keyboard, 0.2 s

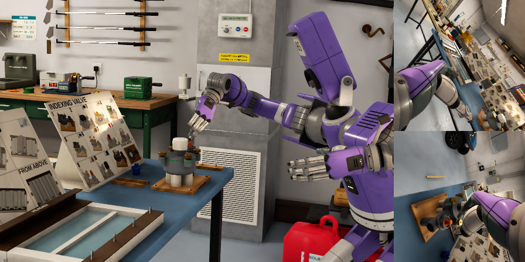R -7 342 1743, -56 83 -3, 6 0 -100, 11, tips 15 28 124, 15 65 126, 6 44 74, -10 40 66. L 277 292 1249, -67 18 72, 70 -17 70, 96, tips 15 12 123, 21 -106 124, 4 -106 125, -13 -107 122. Base. Camera 1373, 1 18 98, 100 -3 0

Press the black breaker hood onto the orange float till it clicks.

R> r29
